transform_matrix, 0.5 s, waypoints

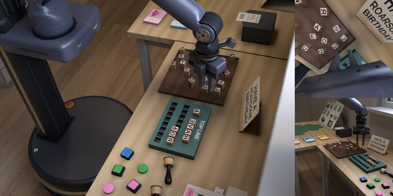R 652 -52 78, 1 0 -100, 90 -43 1, 28. Base. Camera 850 -839 869, -33 62 -72, 92 37 -10
matrix: 0.429 0.903 0.006 0.652 0.903 -0.429 -0.001 -0.052 0.002 0.006 -1.000 0.078; gripper: 0.028
base: 0.000 0.000 0.000

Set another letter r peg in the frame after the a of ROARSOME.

matrix: 0.682 0.732 0.004 0.687 0.732 -0.682 0.003 0.066 0.005 0.001 -1.000 0.069
